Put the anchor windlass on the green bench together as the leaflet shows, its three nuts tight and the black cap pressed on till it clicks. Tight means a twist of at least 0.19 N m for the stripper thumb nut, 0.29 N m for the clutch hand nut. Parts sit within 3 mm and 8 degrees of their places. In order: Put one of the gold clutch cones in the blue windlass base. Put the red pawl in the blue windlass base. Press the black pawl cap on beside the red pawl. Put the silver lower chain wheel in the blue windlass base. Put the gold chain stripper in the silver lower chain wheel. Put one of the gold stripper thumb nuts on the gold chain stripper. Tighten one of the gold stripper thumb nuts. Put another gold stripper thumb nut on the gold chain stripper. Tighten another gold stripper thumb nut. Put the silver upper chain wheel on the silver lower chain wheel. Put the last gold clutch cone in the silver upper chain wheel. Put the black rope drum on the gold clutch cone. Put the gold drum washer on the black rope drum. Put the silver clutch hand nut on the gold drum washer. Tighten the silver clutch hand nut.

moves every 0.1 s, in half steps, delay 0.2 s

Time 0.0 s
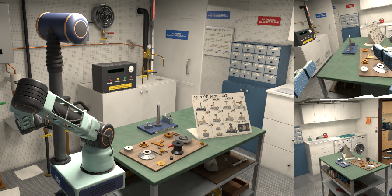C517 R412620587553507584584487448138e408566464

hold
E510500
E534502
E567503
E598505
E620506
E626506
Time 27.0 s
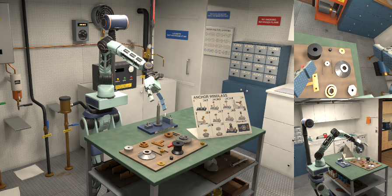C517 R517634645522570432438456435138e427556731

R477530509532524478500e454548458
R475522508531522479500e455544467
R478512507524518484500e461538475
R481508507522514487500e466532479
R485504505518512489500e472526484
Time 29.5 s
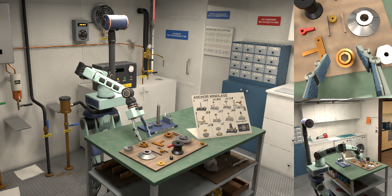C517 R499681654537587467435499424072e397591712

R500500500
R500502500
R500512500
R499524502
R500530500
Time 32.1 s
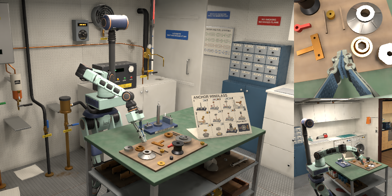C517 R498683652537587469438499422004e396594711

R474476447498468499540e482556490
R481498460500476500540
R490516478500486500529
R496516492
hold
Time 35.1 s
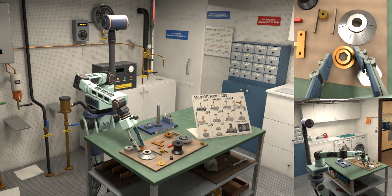C517 R494690641545587479458499409057e393611708

R514444527
R524440552497498500500
R533444573
R538446582e498450514
R541450585503498500500e501454514
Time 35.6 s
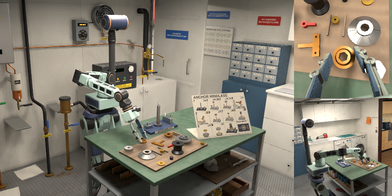C517 R498677651545587478459498409057e391599711

R539452583e507452514
R542450586501498498500
R542450586
R539452583
R540450586503496500500
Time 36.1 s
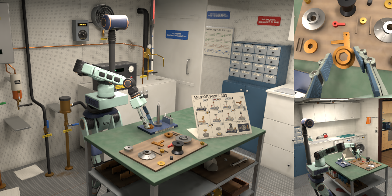C517 R509663677545587478459498409057e394584716

R538452585
R540452586e524458518
R540452586500498500500e527460518
R541452585
R540452586501498498500
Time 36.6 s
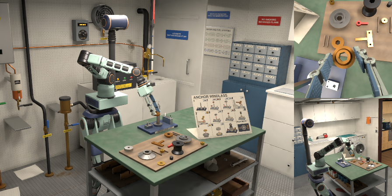C517 R520650700545587479461498408057e400571721

R540452586
R537454584
R536458575500498500500
R526482553
R515502531
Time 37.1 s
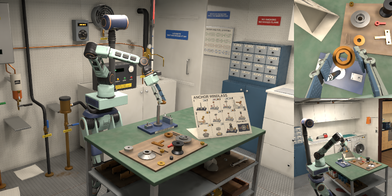C517 R529638722545587479461498408057e410559728

R507506514
R500502503
hold
hold
R488502514e489504501
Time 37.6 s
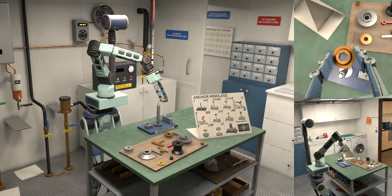C517 R530639725546587480462499408057e413558729

R477504527e481498507
R468504538e474488518
R465508541501500498500e475484520
R473520532e486490514
R484530518e499496504
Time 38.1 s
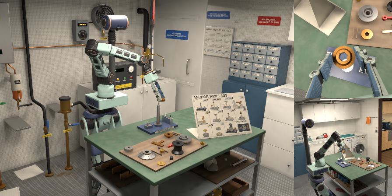C517 R523641733546586480461499408057e407556732

R495538509e511500499
R497540503e515502497
R499534502e514502496
R499528502
R500526500
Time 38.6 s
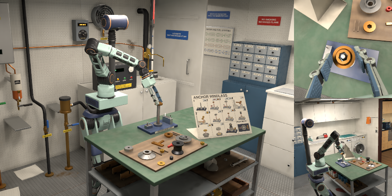C517 R522651735546586480461499408057e409556732

R500524503
R499512502
hold
R499500502
hold
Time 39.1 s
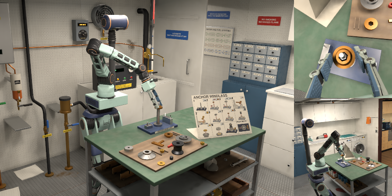C517 R522655735546586480461499408057e412556732

R499502502
R499516502
R500534500
R500552500
R500562500e532524475
R500568503e533534465
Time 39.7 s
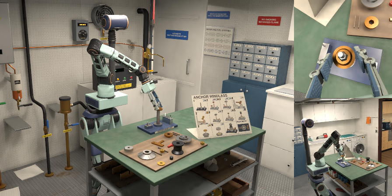C517 R522663734546586480461499408057e415557730

R500568503e532542462
R499566502e528546464
R499560502e523548464
R500544500e513538472
R500526500502500501500
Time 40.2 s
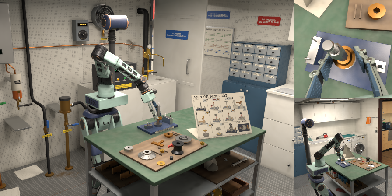C517 R521680735546586480461499408057e423569720

R499514502
R500510500
hold
hold
R500510500502500501515
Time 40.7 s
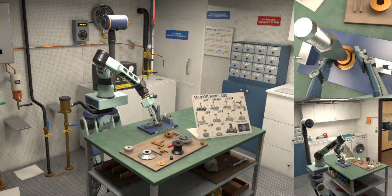C517 R521685735546586480461499408057e425572718

hold
hold
hold
hold
hold
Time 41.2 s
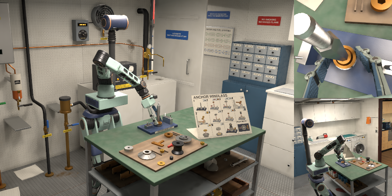C517 R522686735546587480461499408072e426573717

hold
R500478500
R501456498500502500497
R513446488500510500500
R532448475502520501496e516470524
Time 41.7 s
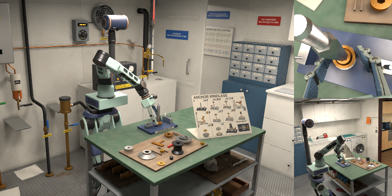C517 R522683735545587480461499408072e424568720

R547456466503528503500e535486514
R553464459503534503500e550496509
R556466453502536504500e560502507
R556468450502538504495e561506505
R551474446503538503500e560512504
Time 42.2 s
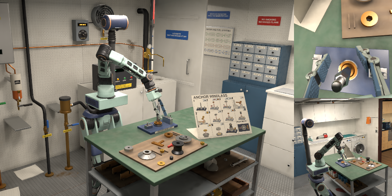C517 R533670726538588471440500420068e434564724

R544480443502538501500e556518503
R539484439502538501500e552522500
R534488435502538501495
R530494428502538501500
R526498423503538500500
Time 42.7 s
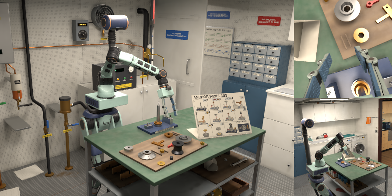C517 R546664711523590462415499447061e450570725

R518504423503536500500
R512508421503536500496
R505514423503538500500
R497520424503538500500
R491524427503538500500
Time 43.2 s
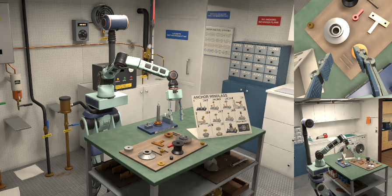C517 R552664690508591460402499480054e462580724

R484528429503536500500
R480534431501536498500
R476538430501538498497
R475538431503538500500
R475540437503536500500
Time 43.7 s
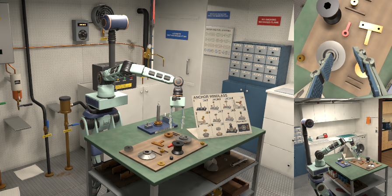C517 R548673668493593464402500519051e471594723

R482540456500524500500
R491536477498510499500
R496522492497504500500
hold
hold
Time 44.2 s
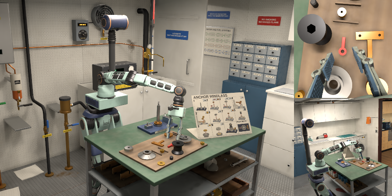C517 R544682658486594468408499538051e478607724

hold
R501512490501498498487
R500524484503496500500
R501530490
R503526497
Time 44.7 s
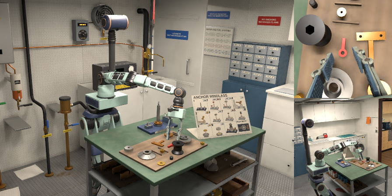C517 R544684656487594468407500537047e479610724

R500518500
R500510500
hold
hold
R500500500500500500462
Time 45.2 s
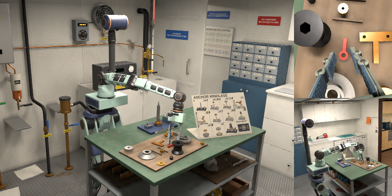C517 R545689656487594468407499537038e480613725

hold
hold
hold
hold
hold
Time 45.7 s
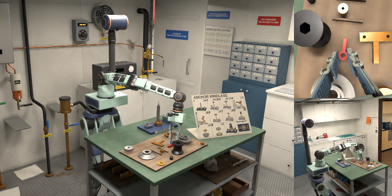C517 R545689656487594468407499537022e480613725

hold
hold
R500478500
R499460502500498500500
R495458506500488500500
R491472513500476500500
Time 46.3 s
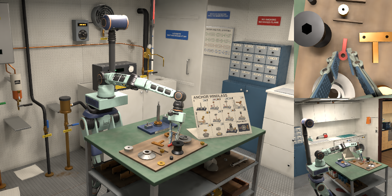C517 R545684656487594468406499535021e479610724

R487482518500468500500
R486488522501464498500
R486492522503462500500e437462475
R485492521503462500500e440470478
R485494521502462501500e443472483
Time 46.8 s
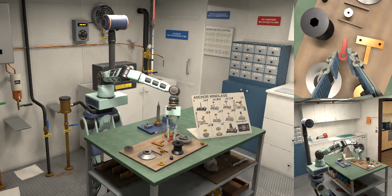C517 R541680661497594465400499507021e463596717

R485492521500462500500
R485494524500464500500
R483492523502464501500
R483494523502464501500
R483494523501462498500
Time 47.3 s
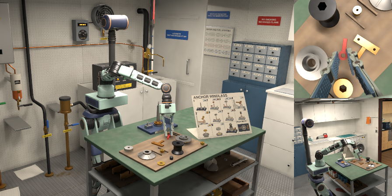C517 R536679667508594466404498472021e448588713

R482494524500462500500
R483492523502464501500
R486494522502464501500
R484496518500464500500
R484496518500464500500e455508491
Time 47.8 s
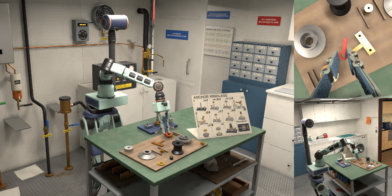C517 R532677673519594472420499440021e436585712

R485494521502462501500
R483496520502462501500
R483496520500464500500
R483496523500464500500
R485494521500462500500
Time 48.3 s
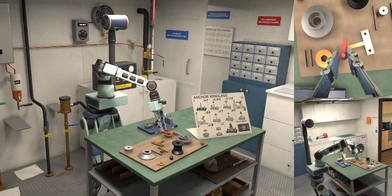C517 R527676679528594481446499416021e424586710

R485494521502462501500
R483496523502464501500
R483496520500464500500
R483496520500464500500
R483496520502464501500
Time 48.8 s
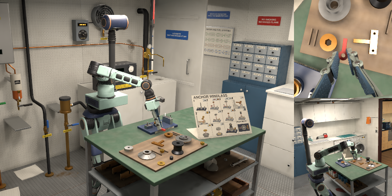C517 R523675685532594492479499402021e415589709

R485496521502462501500e480528493
R485496521500462500500
R484496518500464500500
R483494523502464501500
R482496524502464501500
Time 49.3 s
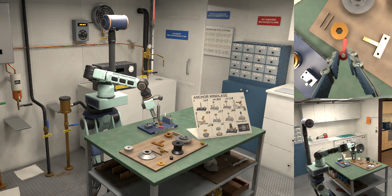C517 R518674691533594504515499401021e409595708

R481496526500462500500
R479496524500462500500
R482494524500464500500
R483496523502464501500
R482496521502462501500
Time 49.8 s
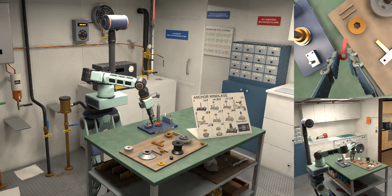C517 R513672697529594516549500413021e406599707

R483494523502462501500e501518496
R483496523499464502500
R485496521499464502500
R483496523500462500500
R483500520502464501500
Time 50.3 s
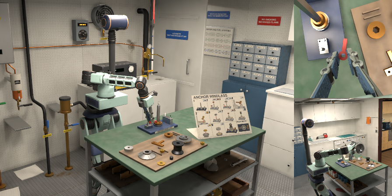C517 R508671703521594525576500435021e407603706

R487510515502474501500
R494516510500486500500
R495512506500494500500
hold
R500500500
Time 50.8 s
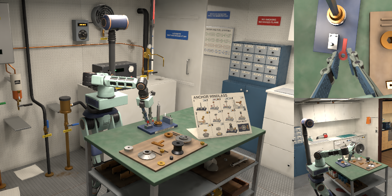C517 R505673707515594530588501453021e407605705

hold
R500500503
R499500517
R497502531
R496500544500498500500
R497500547
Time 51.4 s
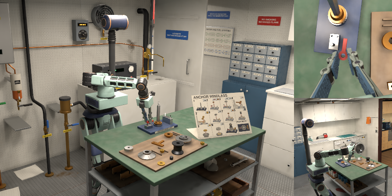C517 R505673711515594529588501452021e406604706

R497502537e494502500
R498504524e494504500
R499508510e498508499
R500508503
R500508500
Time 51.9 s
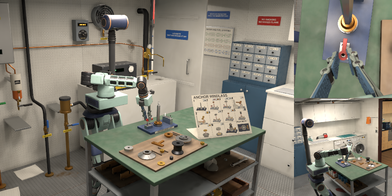C517 R504674719515594530588501453021e405604706

R500508500
R500510500
R500510500
hold
hold
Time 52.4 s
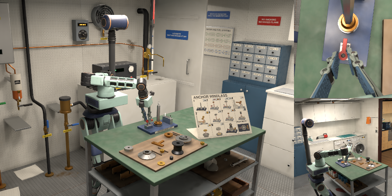C517 R504677719515594530588501453021e405606706

hold
R500508500
R500518500
R500522500
R499518502
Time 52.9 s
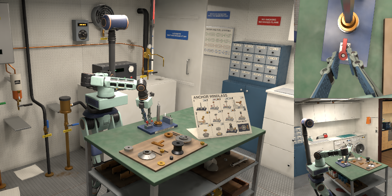C517 R504679719515594530588501453021e405607706

R499514502
R500510500
R500506500
hold
R500504500499500502500
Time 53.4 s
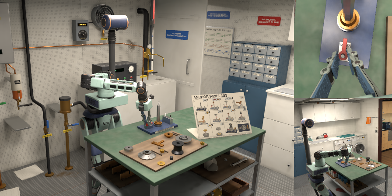C517 R504682719515594530588501453021e405608705

hold
R500504500499500502516
hold
hold
hold
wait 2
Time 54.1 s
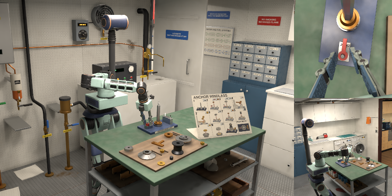C517 R504682719514594529588501453037e405608705

R497482497
R496462492
R494446479
R494444466501504498500
R503458453503516497500
R511480447503530497503e493500502
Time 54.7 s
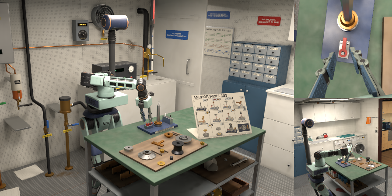C517 R503674716515594529588501453038e404603707

R518494442502536494500e492508501
R519498440502536494500e494506500
R520500436502536494500
R522500437502536494500
R522500437500536494500
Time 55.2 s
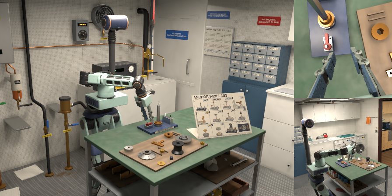C517 R507669700527593526571499429041e403604707

R522500437500536494500
R522500437501536493500
R521500439501536493503
R519500440502536494500
R521500439501536496500
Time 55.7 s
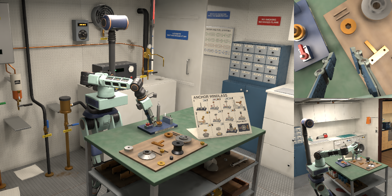C517 R514669681540591515539498408041e404604706

R519500440500536494500
R518500445501536493500
R517500446501536493500
R517500449500534494500
R516498448500534494503e513500498
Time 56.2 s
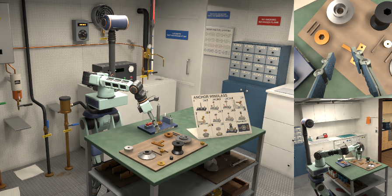C517 R520670665547588502506499400044e408603706

R517498446501536493500
R522500434500536494500
R524502426498534496500
R525500424497534495500
R522500427497536495500
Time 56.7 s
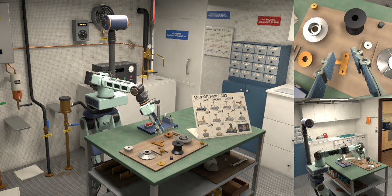C517 R526669649549586486473499404044e416603705

R520500433495536496500
R521504439494536495500
R519506440494536495500
R518508442497536495500
R519514440495536496500
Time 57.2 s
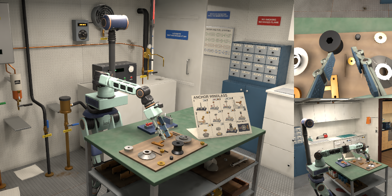C517 R532670630545583467443499418047e429603705

R519522437494536498500
R519526440493536496500
R516530448494534498500
R511534462496524499500
R507536480497512500500
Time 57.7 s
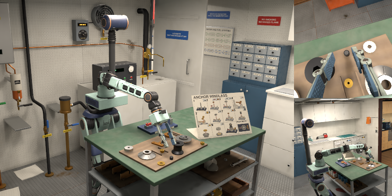C517 R537675614535580451419499441047e448610707

R499522492497506500500
hold
hold
hold
R503516505504498501487
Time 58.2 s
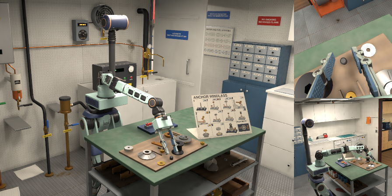C517 R538680611532579448416498446047e452614709

R507530511506496502500
R508538509
R502534504
R500522500
R500512500
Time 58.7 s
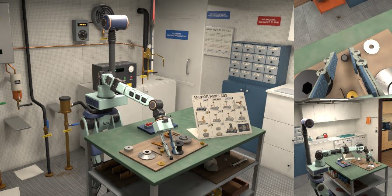C517 R539687613532581450417499445034e454618709

hold
hold
R498500499500500500466
hold
hold
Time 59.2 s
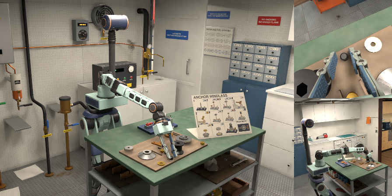C517 R539688613532581450417499445033e455619709

hold
hold
hold
hold
hold
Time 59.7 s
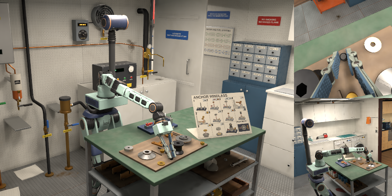C517 R539688613532581450417499445019e455619709

R499480502
R499460507
R493456530500502500500
R486466556500504500500
R478474576500506500500
R472480592503506500500e436418504
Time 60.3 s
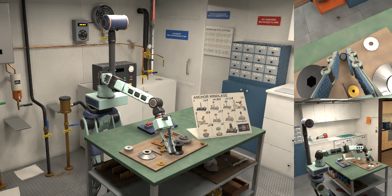C517 R536680621531580448415498447019e446607707

R467486603503508500500e443420512
R466488605503508500500
R466488605503508503500
R466486605503508503500
R469488602502508501500e478442526
